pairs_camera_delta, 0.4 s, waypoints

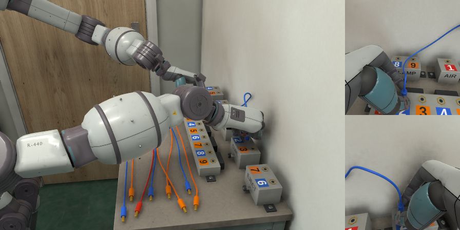R 223 58 848, 30 48 83, 94 2 -35, 5, tips 22 38 152, 24 73 155, 9 55 80. L 83 -32 1061, 27 96 0, -90 26 -36, 6, tips 20 -39 153, 24 -76 155, 9 -53 86. Camera 1372, -2 -88 -47

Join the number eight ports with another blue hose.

R: position x=-17 y=-22 z=-35 rotation rx=-0.5 ry=-0.2 rz=+0.5 grip=-1 thumb thumb_x=+0 thumb_y=+1 thumb_z=+0 index index_x=+0 index_y=+0 index_z=+0 middle middle_x=+0 middle_y=-1 middle_z=-1 | L: position x=-14 y=-41 z=-4 rotation rx=+0.4 ry=-0.2 rz=+0.4 grip=+1 thumb thumb_x=+1 thumb_y=+0 thumb_z=-1 index index_x=-1 index_y=+0 index_z=+0 middle middle_x=+0 middle_y=-1 middle_z=+5
